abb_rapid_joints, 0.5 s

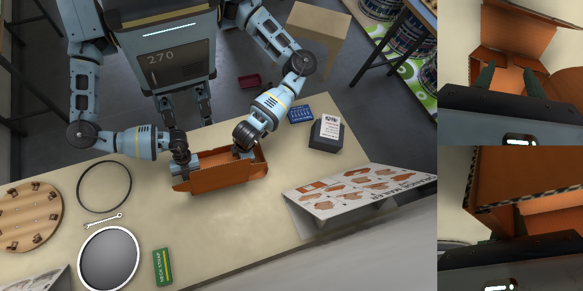R joints 71 25 -94 100 32 -77 87, 477 -88 865, 50 -3 -86, 5 100 -1, 14. L joints 81 31 -88 93 74 -83 -29, 463 138 921, 1 -1 -100, 100 -3 1, 54. Torso joints 516. Base. Camera 788 -57 1873, -39 12 -91, 31 95 -1
T_ROB_R: MoveAbsJ [70.8,25.5,-93.7,99.8,32.3,-76.7,87.0], vmax, fine, tool0;
T_ROB_R: g_MoveTo 14.3;
T_ROB_L: MoveAbsJ [80.8,30.7,-88.1,92.6,74.5,-83.1,-29.1], vmax, fine, tool0;
T_ROB_L: g_MoveTo 53.9;
Set_torso [515.6];
Set_base [0.0,0.0,0.0];

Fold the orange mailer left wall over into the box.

T_ROB_R: MoveAbsJ [70.6,25.0,-95.2,98.1,31.8,-75.0,87.5], vmax, fine, tool0;
T_ROB_L: MoveAbsJ [83.4,32.0,-85.6,93.1,79.1,-85.9,-16.9], vmax, fine, tool0;
T_ROB_L: g_MoveTo 54.5;
Set_torso [514.8];
